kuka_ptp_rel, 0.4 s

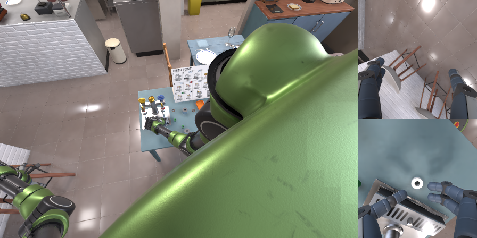R joints -4 4 66 -40 -74 -75, 454 -256 818, 1 4 -100, -4 100 4, 36, tips 0 -27 130, 12 27 131, -12 26 131. L joints 18 36 57 -13 -103 -16, 688 442 1045, 45 16 -88, -89 4 -45, 126, tips 0 75 145, 12 -74 147, -12 -74 147. Torso joints 831. Base. Head -48 63. Camera 77 -46 1816, 30 -34 -89, -74 -67 0

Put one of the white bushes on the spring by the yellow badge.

R: PTP_REL {A1 0.01, A2 2.93, A3 -9.00, A4 -1.31, A5 4.47, A6 4.33}
R: GRIP(36.5)
L: PTP_REL {A1 0.01, A2 -0.06, A3 0.14, A4 0.00, A5 -0.05, A6 -0.02}
